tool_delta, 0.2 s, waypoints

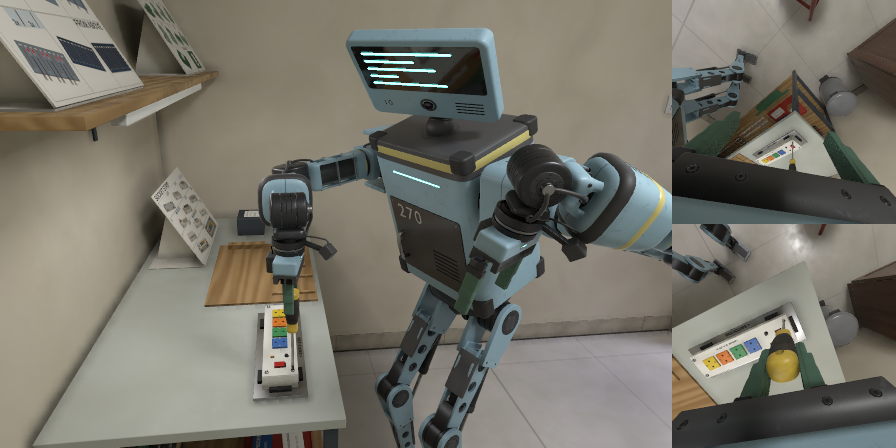R -88 496 837, 0 100 -1, -7 -1 -100, 31. L 242 352 639, -17 97 19, -74 0 -67, 110. Base. Camera 715, 1 35 94, 100 -2 0

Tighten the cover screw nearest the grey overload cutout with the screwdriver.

R499499501500500523491 L500500500 B500500500
